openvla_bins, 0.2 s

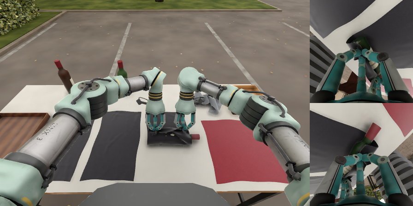R 136 116 690, 0 92 40, 0 40 -92, 0, tips 0 -4 144, 4 5 142, -9 0 143. L 2 117 693, -1 92 40, 0 -40 92, 1, tips 0 9 147, 6 -4 147, -9 -3 147. Base. Head 0 45. Camera 1471, 0 -70 -71

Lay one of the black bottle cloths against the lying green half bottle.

128 126 131 128 128 128 25 128 128 128 128 128 128 128 128 128 128 126 131 128 128 128 49 128 128 128 128 128 128 128 128 128 128 128 128 128 128
